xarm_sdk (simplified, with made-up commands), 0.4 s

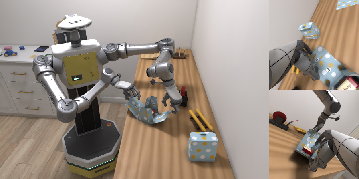R 455 237 913, 43 25 -87, 75 43 50, 39, tips 13 12 127, 16 88 129, 7 47 80, -11 43 71. L 655 358 935, -20 -5 -98, -95 -25 20, 27, tips 15 -21 122, 17 -81 123, 7 -47 80, -11 -43 71. Base. Camera 1357 -180 1643, -76 35 -55, 43 90 -1
right.set_servo_cartesian([455.5, 236.6, 912.7, 150.1, 0.1, 120.0])
right.set_gripper_position(321)
right.move_thumb(12.9, 12.1, 127.2)
right.move_index(15.8, 87.9, 128.7)
right.move_middle(6.7, 47.1, 80.1)
right.move_ring(-10.9, 43.5, 71.2)
left.set_servo_cartesian([654.9, 357.6, 934.8, 168.3, 0.0, -75.2])
left.set_gripper_position(224)
left.move_thumb(14.8, -20.6, 122.1)
left.move_index(16.7, -81.2, 123.5)
left.move_middle(6.8, -47.2, 80.3)
left.move_ring(-10.7, -43.4, 71.2)
base.move(0.0, 0.0, 0.0)

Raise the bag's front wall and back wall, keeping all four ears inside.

right.set_servo_cartesian([470.6, 244.7, 929.7, 150.0, 0.1, 119.9])
right.set_gripper_position(315)
right.move_thumb(13.1, 12.4, 127.1)
right.move_middle(6.7, 47.1, 79.9)
right.move_ring(-10.9, 43.5, 71.3)
left.set_servo_cartesian([631.2, 344.3, 956.4, 168.1, 0.0, -75.2])
left.move_thumb(14.8, -19.9, 122.4)
left.move_index(16.1, -81.2, 123.3)
left.move_middle(6.8, -47.2, 79.5)
left.move_ring(-10.7, -43.4, 71.9)
